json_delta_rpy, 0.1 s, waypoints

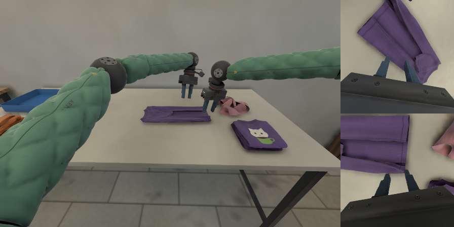R 768 -234 72, 7 10 -99, 24 -97 -8, 39. L 908 -135 87, -34 12 -93, -46 84 28, 39. Base. Camera 153 -8 442, 85 -3 -53, -4 -100 0

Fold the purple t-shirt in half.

{"right": {"position": {"x": -0.9, "y": 1.5, "z": -6.3}, "rotation": {"roll": -2.1, "pitch": -4.2, "yaw": -10.1}}, "left": {"position": {"x": -1.9, "y": -58.2, "z": -10.9}, "rotation": {"roll": -7.3, "pitch": -5.1, "yaw": -16.7}}, "base": {"forward": 0.0, "left": -0.7, "turn_left": 0.0}}
